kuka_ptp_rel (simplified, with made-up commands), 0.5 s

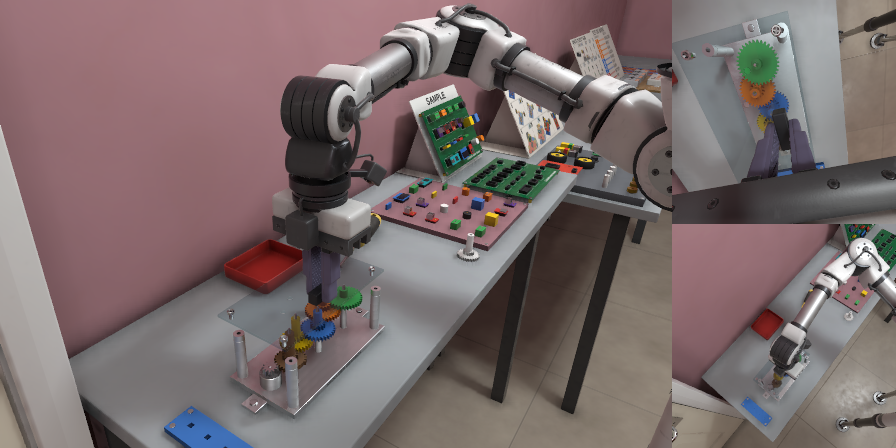R joints -4 107 -91 112 -74 83 6, 460 395 920, 0 -1 -100, -95 -33 1, 13. Torso joints 591. Base. Camera 12 692 1275, 73 -52 -44, -58 -82 1

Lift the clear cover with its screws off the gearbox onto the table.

PTP_REL {A1 -12.52, A2 -2.05, A3 -3.36, A4 -23.47, A5 -0.70, A6 3.66, A7 -10.84}
GRIP(0.1)
